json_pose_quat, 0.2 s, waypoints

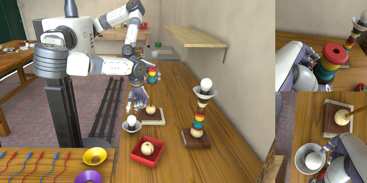R 449 -316 129, -18 -46 -87, 32 81 -49, 41, tips 15 8 124, 15 85 125, 7 44 74, -10 40 66, -21 39 60. L 527 -160 225, 24 -73 -64, -95 -31 0, 30, tips 14 -15 124, 14 -77 125, 7 -45 63, -10 -43 56, -22 -42 51. Base. Camera 576 -1014 588, -13 89 -45, 99 15 1
{"right": {"position": [0.449, -0.316, 0.129], "rotation": [0.048, -0.182, -0.949, 0.251], "gripper": 0.041, "thumb": [0.015, 0.008, 0.124], "index": [0.015, 0.085, 0.125], "middle": [0.007, 0.044, 0.074], "ring": [-0.010, 0.040, 0.066], "little": [-0.021, 0.039, 0.060]}, "left": {"position": [0.527, -0.160, 0.225], "rotation": [0.248, 0.735, -0.531, 0.342], "gripper": 0.030, "thumb": [0.014, -0.015, 0.124], "index": [0.014, -0.077, 0.125], "middle": [0.007, -0.045, 0.063], "ring": [-0.010, -0.043, 0.056], "little": [-0.022, -0.042, 0.051]}, "base": [0.000, 0.000, 0.000]}

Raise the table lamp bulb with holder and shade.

{"right": {"position": [0.450, -0.318, 0.113], "gripper": 0.037, "thumb": [0.015, 0.012, 0.124], "index": [0.015, 0.081, 0.125], "ring": [-0.011, 0.040, 0.066]}, "left": {"position": [0.527, -0.160, 0.214], "gripper": 0.015, "thumb": [0.015, -0.037, 0.120], "index": [0.017, -0.055, 0.120], "little": [-0.022, -0.042, 0.050]}}
